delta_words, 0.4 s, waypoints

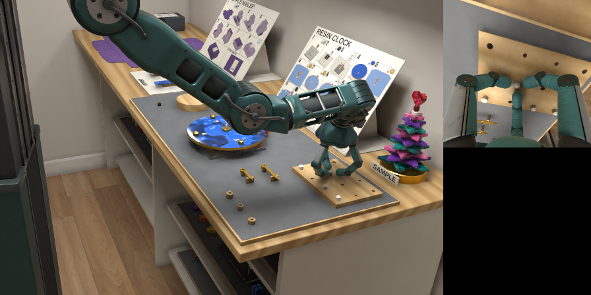R 294 601 1072, -1 100 0, 16 0 -99, 23, tips 0 -20 136, 17 10 135, -17 10 136. Base. Camera 1467, 2 45 89, 100 -4 0

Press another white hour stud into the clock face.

R down 3 tipaway 0 close 6t500503499i495497498m505497498 B500500500
